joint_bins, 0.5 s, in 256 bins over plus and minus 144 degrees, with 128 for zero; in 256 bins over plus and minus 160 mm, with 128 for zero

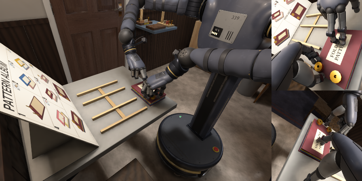R joints 94 53 -118 105 125 -39 -66, 454 -155 37, 2 5 -100, -4 100 5, 96, tips 15 -12 123, 24 106 124, 6 106 125, -10 41 66, -21 39 60. L joints 89 26 -110 115 43 -57 76, 469 -6 42, 0 0 -100, -85 52 0, 31, tips 15 -24 124, 24 -70 125, 6 -70 125, -10 -40 66, -22 -38 59. Torso joints 688. Base. Camera 800 366 451, -42 -67 -61, -86 51 4

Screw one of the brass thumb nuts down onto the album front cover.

128 128 128 128 128 128 128 255 128 128 128 128 128 128 129 128 128 128 128 128 128 128 128 123 117 134 123 131 97 162 83 128 128 128 128 128 128 128 128 128 128 128 128 128 128 128 128 128 128 128
